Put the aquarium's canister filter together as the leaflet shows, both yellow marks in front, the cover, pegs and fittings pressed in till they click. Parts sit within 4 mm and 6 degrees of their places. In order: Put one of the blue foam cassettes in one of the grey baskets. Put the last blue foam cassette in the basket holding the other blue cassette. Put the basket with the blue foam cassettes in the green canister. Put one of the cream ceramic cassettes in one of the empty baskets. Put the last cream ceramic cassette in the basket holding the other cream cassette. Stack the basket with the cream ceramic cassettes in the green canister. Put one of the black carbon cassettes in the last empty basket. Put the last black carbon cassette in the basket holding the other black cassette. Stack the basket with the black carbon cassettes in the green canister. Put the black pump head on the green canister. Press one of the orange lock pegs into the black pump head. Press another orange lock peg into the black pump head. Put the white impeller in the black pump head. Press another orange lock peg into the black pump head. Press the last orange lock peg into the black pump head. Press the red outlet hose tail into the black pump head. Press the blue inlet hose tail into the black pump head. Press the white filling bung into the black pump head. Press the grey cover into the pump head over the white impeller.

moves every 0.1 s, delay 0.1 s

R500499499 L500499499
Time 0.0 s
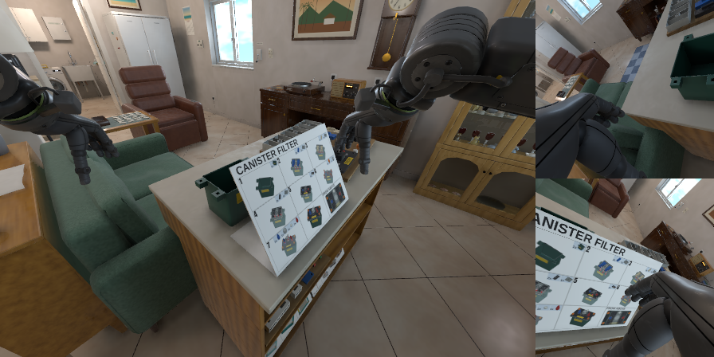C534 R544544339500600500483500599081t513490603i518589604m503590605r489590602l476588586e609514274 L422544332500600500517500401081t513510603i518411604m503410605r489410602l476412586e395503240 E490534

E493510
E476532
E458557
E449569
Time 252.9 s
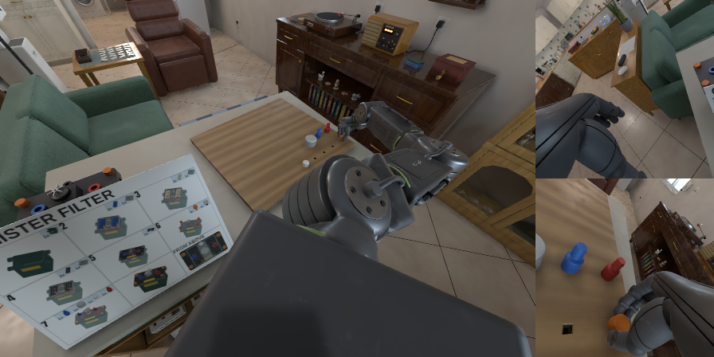C552 R580633414500600500495500600018t513522604i520550605m505553605r492533556l482533550e584573318 L371538231500600500589500455081t513510603i518411604m503410605r489410602l476412586e428497154 E437552

Rt501511497i499495498m500496498r500500499l500500499
Rt502522492i497490496m499491495r500500497l500500498
R500497498t503529488i497486494m499487493
R500490499t503527489l501500498
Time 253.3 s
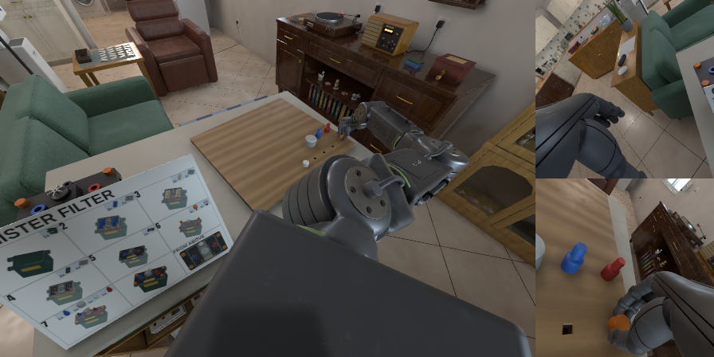C552 R580633414500600500495500600014t513524604i520549605m505552605r492533554l482533549e584573318 L371538231500600500589500455081t513510603i518411604m503410605r489410602l476412586e428497154 E437552

R499480498500499500500i497485494m500486494r500500498l501500498
R494469495500494500500r500500498
R485462491500488500500r500500498l500500498
R470464483500482500500t503527489m499486493r500500498l500500498
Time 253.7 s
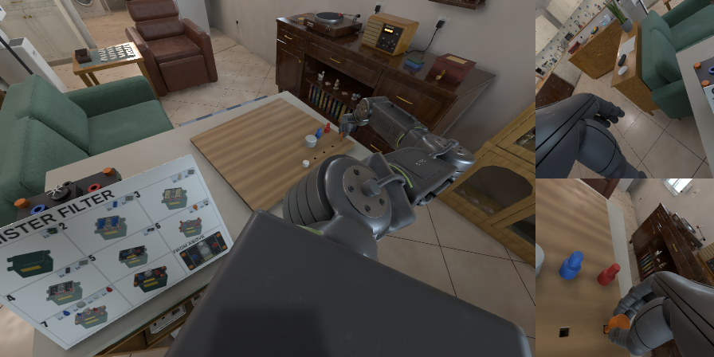C552 R579626414500600500491500600013t513525604i519549605m505552605r492533551l483533547e586570317 L371538231500600500589500455081t513510603i518411604m503410605r489410602l476412586e428497153 E437552

R456471476500479500500e510494483
R447478471500476500500r500500498l500500498e508499484
R442483468500475501500
R441486468499475501500
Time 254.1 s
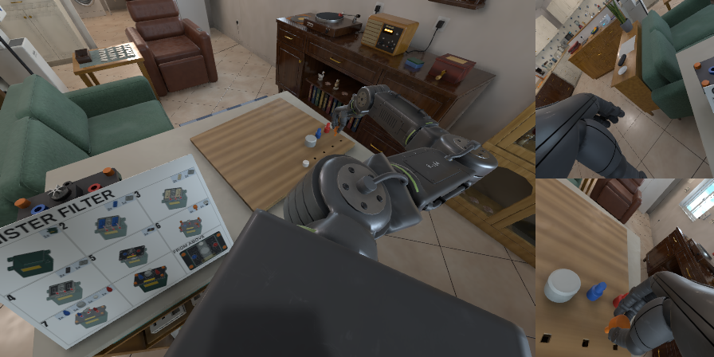C552 R565617406501600501467500594013t513525604i519549605m504552605r492533549l482533544e589568312 L371538231500600500589500455081t513510603i518411604m503410605r489410602l476412586e428497154 E437552

R440487467499475501500t502527488r499501499l500501499
R440488467499475501500
R440488467499475501500e499499503
R440488467499475501500e498500505
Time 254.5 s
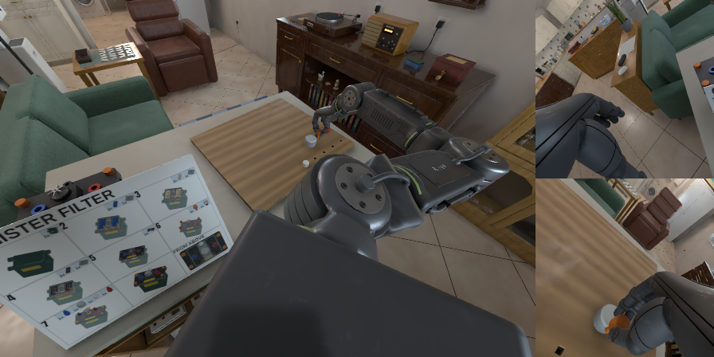C552 R545612396501600501441500581013t513525604i519549605m504552605r492534548l482534543e590567310 L371538231500600500589500455081t513510603i518411604m503410605r489410602l476412586e428497154 E437552

R440488468500475501500t502526489r500501499l500501499e495499511
R439488468500475501500e494498514
R440488467499475500500e492497518
R440488467499475500500e489496523
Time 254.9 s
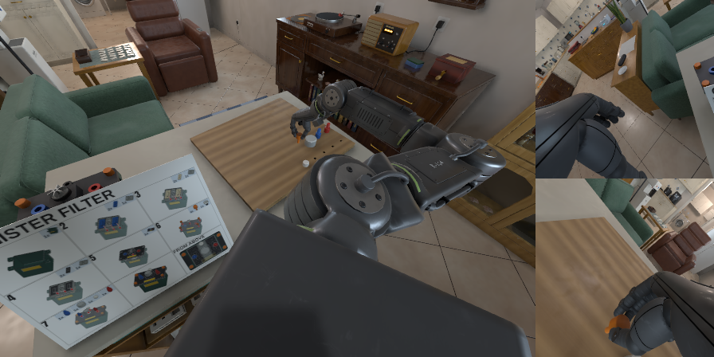C552 R524609385501600501421500561013t512525604i519549605m504552605r492535547l482535543e589566315 L371538231500600500589500455081t513510603i518411604m503410605r489410602l476412586e428497154 E437552

R440487467499475501500e486496526
R440488467499475501500e484494529
R440488467499475501500e481492532
R440488468500475501500e476492535
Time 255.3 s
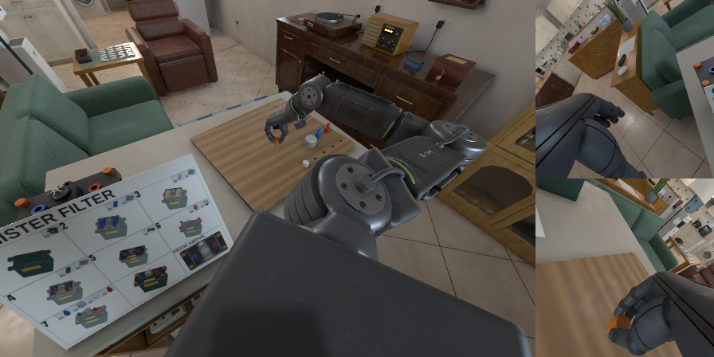C552 R504604375501600500407501536013t512525604i519549605m504552605r492535547l482535543e583564324 L371538231500600500589500455081t513510603i518411604m503410605r489410602l476412586e429497154 E437552

R440487468500475501500e470492538
R440487468500475501500
R441488467500475500500
R441487467500476501500t501526489i499486494r500501500
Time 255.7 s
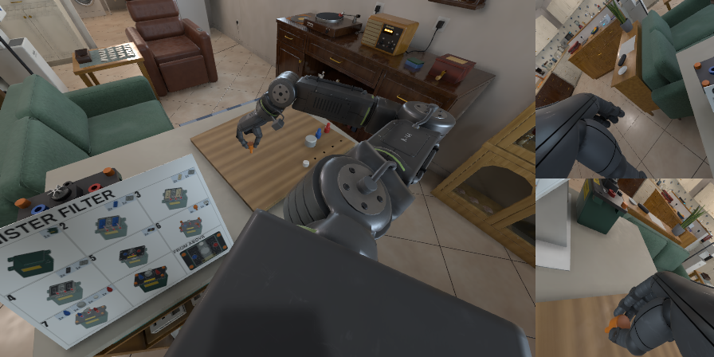C552 R483601364501600500400501507013t512525604i519549605m504552605r492535547l482535543e573560337 L371538231500600500589500455081t513510603i518411604m503410605r489410602l476412586e429497154 E437552

R440487467499476501500
R440487467499476501500
R440488467500475501500i497488495
R440487467500475501500
